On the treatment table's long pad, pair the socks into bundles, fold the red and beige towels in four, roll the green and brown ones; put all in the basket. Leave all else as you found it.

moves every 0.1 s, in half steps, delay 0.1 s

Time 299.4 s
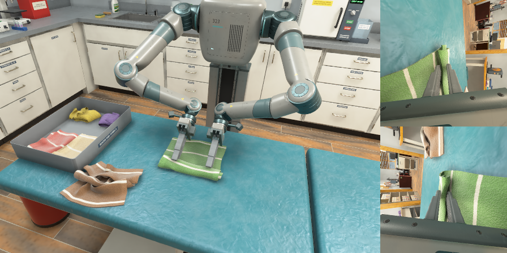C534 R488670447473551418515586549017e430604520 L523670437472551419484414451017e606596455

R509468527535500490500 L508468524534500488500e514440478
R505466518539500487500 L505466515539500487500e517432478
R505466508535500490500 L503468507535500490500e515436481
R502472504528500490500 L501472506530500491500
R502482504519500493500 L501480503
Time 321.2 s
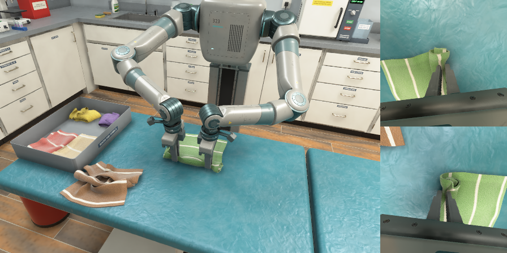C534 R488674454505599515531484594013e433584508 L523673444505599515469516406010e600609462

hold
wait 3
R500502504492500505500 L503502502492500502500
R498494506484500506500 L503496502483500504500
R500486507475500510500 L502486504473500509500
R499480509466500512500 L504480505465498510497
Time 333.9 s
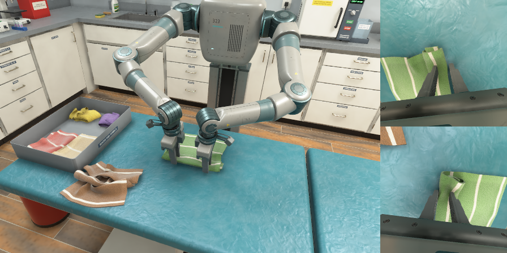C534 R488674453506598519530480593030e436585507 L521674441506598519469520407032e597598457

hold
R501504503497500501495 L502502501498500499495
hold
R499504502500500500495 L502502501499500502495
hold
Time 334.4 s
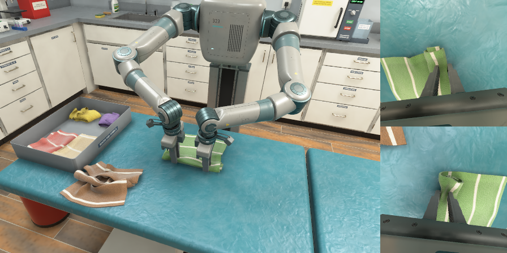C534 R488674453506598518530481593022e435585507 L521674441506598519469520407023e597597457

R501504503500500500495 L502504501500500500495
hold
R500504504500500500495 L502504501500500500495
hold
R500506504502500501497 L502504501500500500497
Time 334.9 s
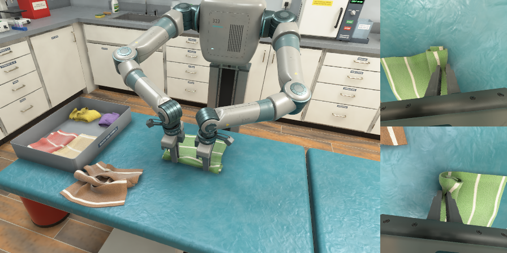C534 R488674453506598518530481593012e435584507 L521674441506598519469520407012e597597456

hold
R501506506500500500497 L503504502498498499497
R501506506500500500500
L503504502498500499497
L503504502500500500500
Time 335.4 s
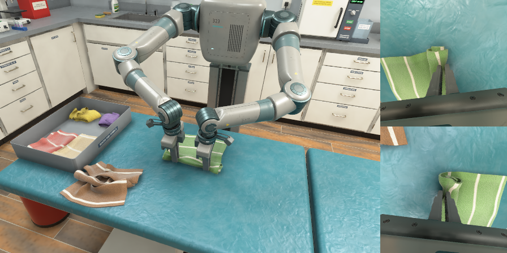C534 R488674453506598518530481593008e436584507 L521674441506598518469519407006e597597456

R498506506500500500497
R498506506500500500505
R498506506500500500505
hold
hold
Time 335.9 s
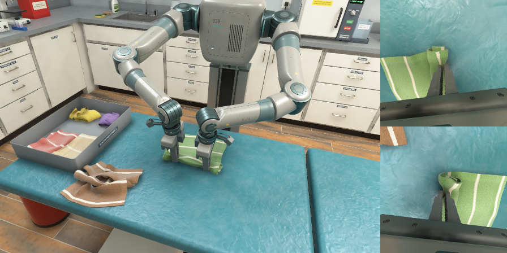C534 R488673453506598517530482594007e435584507 L521673441506598519469519407006e597597456

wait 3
R501498506493500503500 L505498503492500502500
R501492506485500505500 L504490505482500505500
R500482507473500509500 L504480505471500508500
R499472509464500512500 L506472506464500512500e550488492
R500468512458500513500 L505468510458500513500
R502466516457500515505 L507468514457500515505
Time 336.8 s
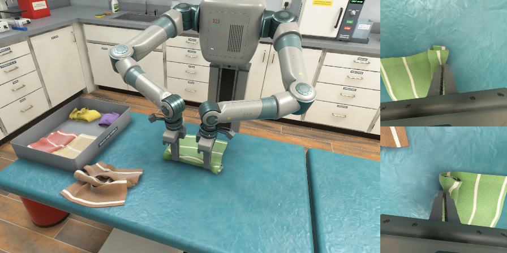C534 R489672453502600506531494595006e431582510 L521671441502600506468506405005e603597456

R506470523457500515500e467484522 L507472522455500514500
R509474530454500516500e473492520 L511476526455500514505
R510482535454500516505e481506519 L513482532455500514500
R511488538454500516500e486518517 L513488535455500514500
R512492541455500514500 L514492538455500514500
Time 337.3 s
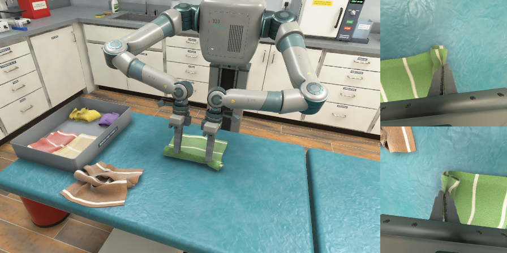C534 R490666457491597475530526592005e424580514 L523666445492597476469475408004e613597456

R513494542455500514500 L514496540452500514500
R514500545455502514500 L515500543452500514500
R514504545454502516500 L516504546452500514500
R514512548454502516500 L517510547454498516500
R514516548454500516500 L516516549455498514500
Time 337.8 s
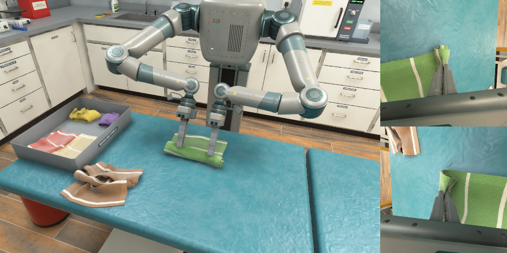C534 R492666465482584448526555579005e424588517 L525666453482583448473445421004e617604460

R514520545459500512500 L514518545461498513500
R511520538467500510500e531564511 L513518539467500510500
R509514527478500507500e523542505 L509512527478500507500
R505508515488500504500e514520500
hold
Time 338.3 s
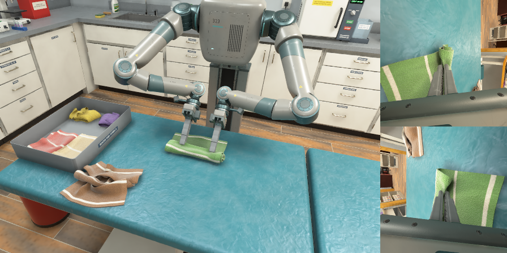C534 R495670473476565428520576562005e430603519 L528669461476565428479424438004e617616467

hold
hold
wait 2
R501500506503500499500 L503502507504500498500
R503502507506500499500 L505504510507500497500
R501502506506500499500 L505504510
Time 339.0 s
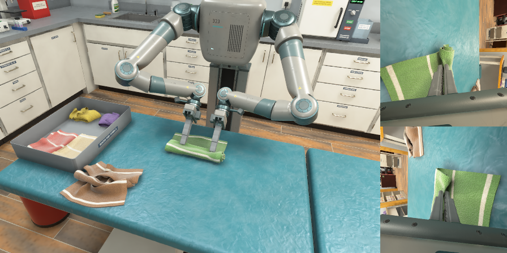C534 R495670474476565428520576562005e430603519 L528670462475565428479424438004e617616467

R500502504
R501500503503502499500
hold
hold
hold
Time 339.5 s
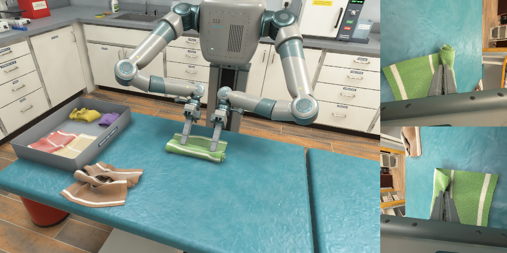C534 R496671474476567430521574564005e430603519 L528670463476567430479426436004e617616467

R499498502500500500514 L502500501500500500515
Le496492495
hold
L499498502
hold
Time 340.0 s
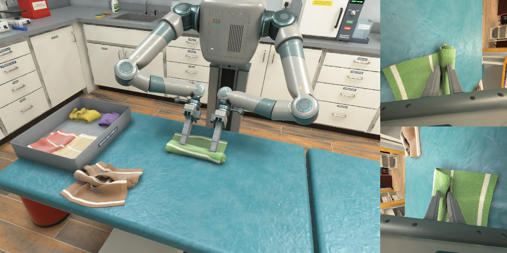C534 R495671474476567430521574564019e430602519 L529671462476567430479426436019e616616466

hold
hold
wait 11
R502496508508500498500 L503494507507500497500
R505492515517500496500 L506492513516500494500
R507486519527500491500 L505486518528498490500
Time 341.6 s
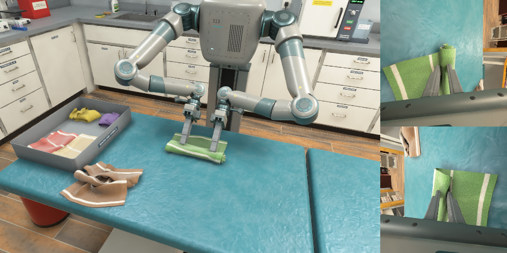C534 R496670475477570432521572566019e430602519 L529670463477569432478428434019e616615466

R507482522536500488500 L507482519539500487500
R507476519543500485500 L505474518545500486500
R505472515548500486500 L505470515548500486500
R502470508548500486500e474428488 L503470509548500486500
R502470501548500486500 L501470503548500486500
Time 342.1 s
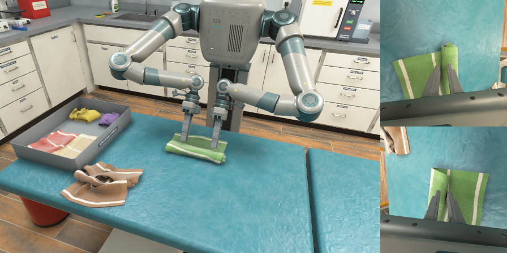C534 R496667478483586451527552581019e426594519 L530667466484586452473449418019e617610462

R499470494549500484500 L498470496548500486500
R498470489547500483500 L497470491546500484500
R497474486541500484500 L495472490541500488500
R499478487532500487500 L495478490534500491500
R501484491520500491500 L495484492522500495500
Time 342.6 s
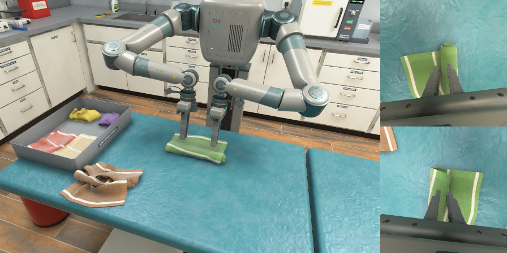C534 R496661476494598482531519593019e422580517 L529661464494598482469481407019e616600457

hold
hold
hold
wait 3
R499500502502500501500 L502500501
L502502501
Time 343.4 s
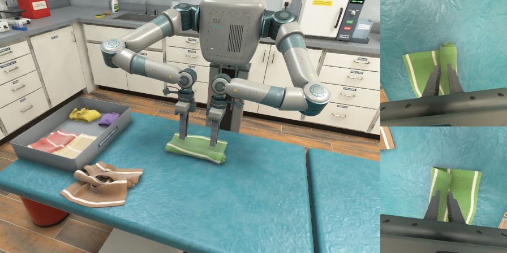C534 R496660475496599486531514594019e422579516 L529660463495599487469486406019e615599457

R500500500
R500500500
hold
L501498503
hold
hold
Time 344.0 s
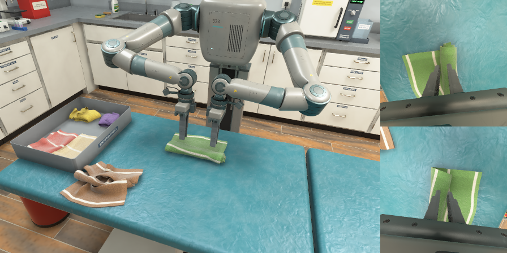C534 R496661475495599487531514594019e422579516 L529661463495599487469486406019e615599457

R503504514 L502504511501500498500
R504512527503500499500 L506512520504500498500
R507526540504500498500 L509526530
R507538545507500497500 L512538534507500497500
R509552541507500497500 L511552531
R507560530506500499500 L508560524507500497500
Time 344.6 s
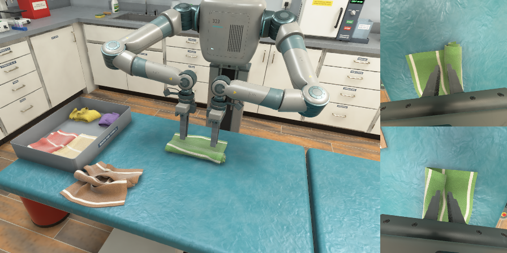C534 R497665481496599489531511594019e421584518 L530665467496599490468489406019e616602459

R505560518 L505560515
R502550508503500499500 L503550507503500499500
R502532504 L501532503
hold
L502504501
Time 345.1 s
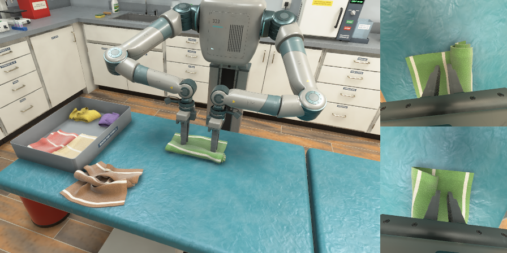C534 R497675483497600492531509595019e422589519 L531675470497600492468492405019e616607461

hold
hold
R502504501500500500523 L502502501500500500511
hold
R501504503
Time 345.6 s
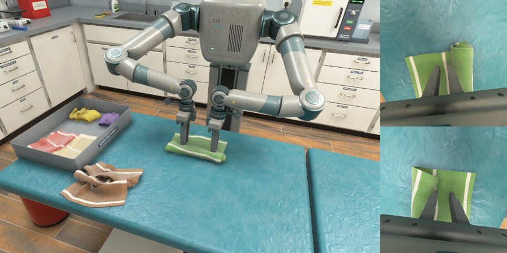C534 R497675483497600492531509595041e423589519 L531675469497600492468492406029e616607461

hold
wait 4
R504494505500500500495e500492496 L501492506500500500503
R507482507 L500478507
R508460503503500499495 L498460506504500498500
R505444496507500497500 L497444501508500498497
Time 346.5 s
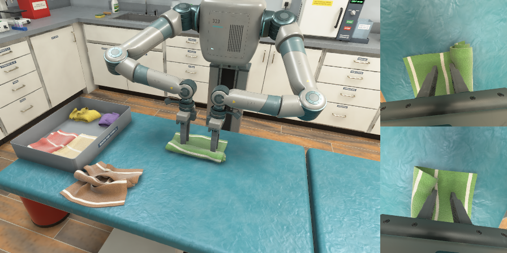C534 R498674483497600492531508595036e423588519 L531674470497600492468492406033e616607461

R498440484512500496500 L495440490512500496500
R491448473518500495500 L494446480518500495500
R488462459523500494500 L490462465523500491500
R485476450527500491500 L486476455527500491500
R483486441530500491500 L483488446530500491500
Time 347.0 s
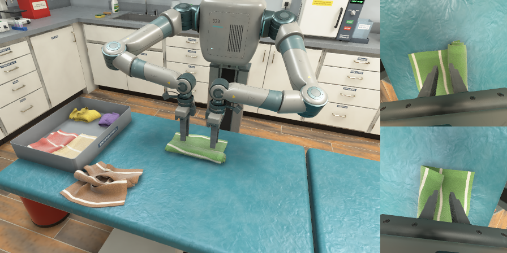C534 R497664479500600503531497595031e423581515 L529664466501600503468503405030e612600457

R481494438530500491500 L482494443530500491500
R481506440527500491500 L481506445527500491503
R484522447522500493500 L484520451523500494500
R490540465515500495500 L488538466515500495500e460504503
R493550481509500497500 L493550481508500498500
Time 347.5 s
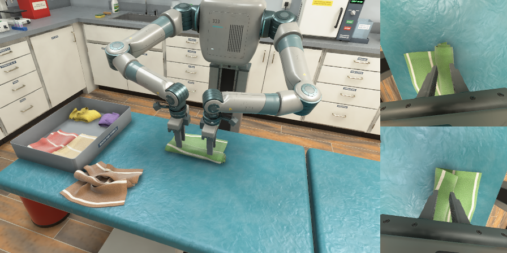C534 R493665467507597522530477593031e430582510 L526665456507597522469524408033e604598456

R497550493 L498552492
R500544500 L500544500
R501530503 L502528501
L502516501500500500497
L502510501500500500509
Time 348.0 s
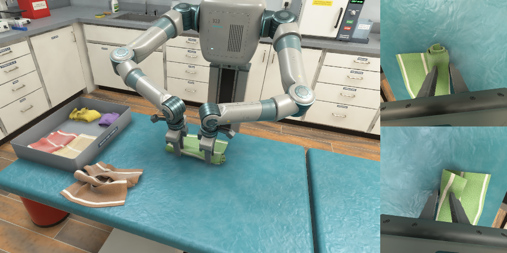C534 R493673466508596525530474592032e432586510 L525673454508596525469526409033e602600458

hold
hold
hold
hold
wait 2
R499506502497500501495 L503502499498500499495
